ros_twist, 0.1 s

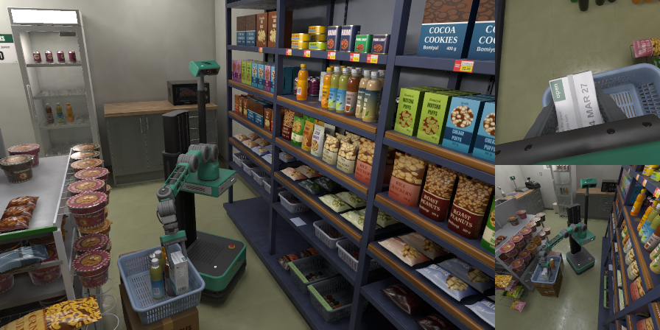R 295 -720 720, 36 -27 -89, -61 -80 0, 57. Camera 1086 -1813 1698, -36 87 -35, 92 38 1

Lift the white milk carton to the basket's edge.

twist: {linear: {x: 0.000, y: 0.000, z: 0.000}, angular: {x: 0.00, y: 0.00, z: 0.00}}
gripper: {position: 0.054}
